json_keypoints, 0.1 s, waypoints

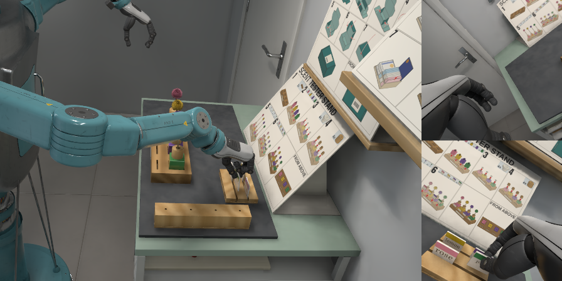R 700 -197 84, 20 19 -96, 98 -10 19, 0, tips 15 39 124, 17 52 125, 7 44 70. L 424 372 212, -1 0 -100, -99 -17 1, 50, tips 15 -14 124, 24 -79 125, 6 -79 125. Base. Camera 438 -1062 715, 17 84 -52, 98 -12 13
{"right": {"points": [675.5, -219.6, 198.7, 690.3, -195.6, 81.6, 709.9, -197.5, 85.4], "thumb": [15.4, 38.7, 124.0], "index": [17.4, 51.9, 125.3], "middle": [6.6, 43.6, 70.5]}, "left": {"points": [424.3, 371.7, 332.5, 389.1, 365.8, 212.7, 458.0, 377.9, 212.3], "thumb": [15.5, -14.3, 124.4], "index": [23.8, -79.4, 125.3], "middle": [5.9, -79.0, 125.5]}, "base": [0.0, 0.0, 0.000]}

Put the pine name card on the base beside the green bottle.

{"right": {"points": [676.4, -218.9, 274.3, 690.6, -195.5, 157.1, 710.2, -197.4, 160.8], "thumb": [16.2, 46.2, 121.4], "index": [18.5, 44.4, 122.5], "middle": [6.6, 43.6, 67.5]}, "left": {"points": [424.4, 372.9, 333.4, 388.9, 367.0, 213.6, 458.4, 378.7, 213.2], "thumb": [15.6, -14.1, 124.3], "index": [23.9, -79.6, 125.3], "middle": [5.8, -78.5, 125.4]}, "base": [-0.1, 0.0, 0.000]}
